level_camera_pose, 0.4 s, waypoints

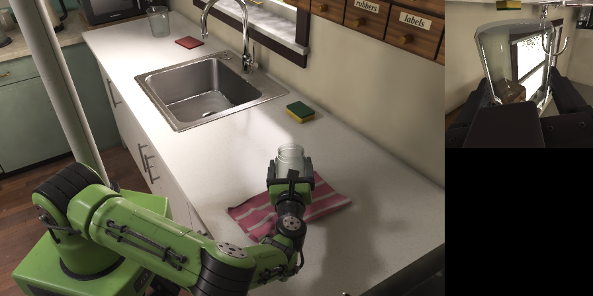R 131 630 713, 15 0 99, -98 16 15, 83. Camera 755, -5 62 79, 100 7 0
R533658428515500599402516515083

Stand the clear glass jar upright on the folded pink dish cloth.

R536663424517495598402512518074
